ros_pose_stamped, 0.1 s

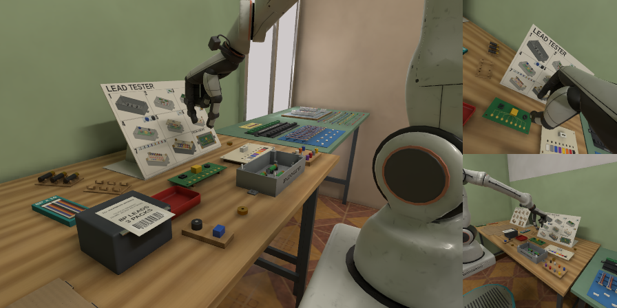R 592 -188 173, 7 -2 -100, 99 -13 7, 23, tips 21 35 177, 21 98 178, 9 62 106, -14 57 94, -30 55 85. Base. Camera 120 428 317, 49 -82 -31, -85 -52 2
pose: {position: {x: 0.5918, y: -0.1882, z: 0.1734}, orientation: {x: 0.751, y: 0.659, z: 0.018, w: 0.030}}
gripper: {position: 0.0230}
thumb: {thumb_x: 0.0215, thumb_y: 0.0353, thumb_z: 0.1768}
index: {index_x: 0.0215, index_y: 0.0976, index_z: 0.1779}
middle: {middle_x: 0.0091, middle_y: 0.0616, middle_z: 0.1058}
ring: {ring_x: -0.0141, ring_y: 0.0568, ring_z: 0.0940}
little: {little_x: -0.0301, little_y: 0.0552, little_z: 0.0848}
base: {forward: 0.0000, left: 0.0000, turn_left: 0.000}

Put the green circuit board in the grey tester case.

pose: {position: {x: 0.5991, y: -0.1855, z: 0.1749}, orientation: {x: 0.725, y: 0.688, z: 0.025, w: 0.022}}
gripper: {position: 0.0232}
thumb: {thumb_x: 0.0214, thumb_y: 0.0356, thumb_z: 0.1766}
index: {index_x: 0.0212, index_y: 0.0977, index_z: 0.1779}
middle: {middle_x: 0.0090, middle_y: 0.0613, middle_z: 0.1053}
ring: {ring_x: -0.0142, ring_y: 0.0567, ring_z: 0.0940}
little: {little_x: -0.0297, little_y: 0.0557, little_z: 0.0845}
base: {forward: -0.0001, left: 0.0001, turn_left: 0.000}
